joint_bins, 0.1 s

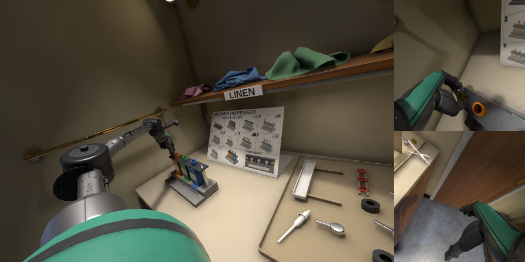R joints 37 55 -10 144 47 -101 47, 447 -217 94, 0 0 -100, 100 1 0, 96, tips 15 -12 123, 21 106 124, 4 106 125, -13 107 122, -28 104 102. L joints 68 113 -61 59 92 -56 25, 275 859 145, 1 -1 -100, -33 -94 1, 16, tips 20 -31 124, 24 -62 125, 6 -62 124, -10 -43 56, -22 -42 51. Torso joints 123. Base. Head 67 9. Camera 175 86 439, 32 91 -27, 88 -39 -27

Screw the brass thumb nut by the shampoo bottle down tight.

128 128 128 128 128 128 128 255 128 128 128 128 128 128 128 128 128 128 128 128 128 128 128 132 128 127 126 132 129 115 2 128 128 128 128 128 128 128 128 128 128 128 128 128 128 128 128 128 128 128 128 128
